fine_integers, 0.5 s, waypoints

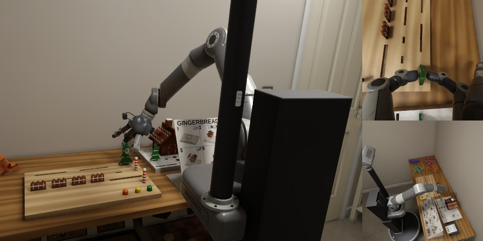R 643 246 87, 1 50 -86, 100 7 5, 17, tips 0 -21 158, 30 124 157, 0 18 160, -30 124 157. Base. Camera -630 497 594, 90 -36 -26, -35 -93 7
64268,24556,8732,-18577,-20164,-5567,1656,0,-2143,15799,3034,12419,15745,0,1843,15998,-3034,12443,15702,0,0,0

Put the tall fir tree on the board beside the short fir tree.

64258,24558,8773,-18583,-20173,-5573,132,0,-1377,15802,3034,12446,15720,0,991,16005,-3034,12435,15695,3,2,2
